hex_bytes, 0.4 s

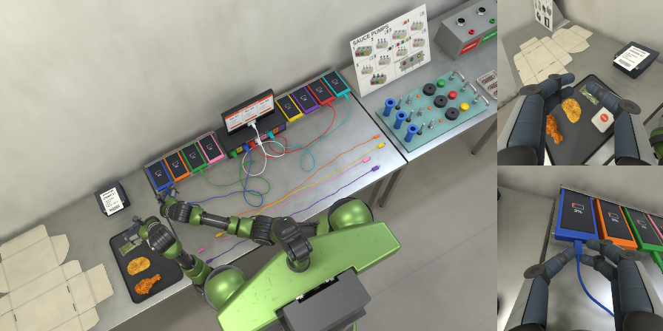R -544 1785 738, -25 50 83, 81 -36 46, 9, tips 0 -14 146, 12 17 146, -12 6 142. L -628 1606 498, -85 52 3, 20 28 94, 17, tips 0 17 145, 12 -16 146, -12 -16 147. Base. Camera 2608, -9 90 43, 100 10 0

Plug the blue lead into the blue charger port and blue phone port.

7F27F07E9800800800FFF8007D2812800800800800844843800800800800800800DA18008167FB8007E57FF8007ED803800800800
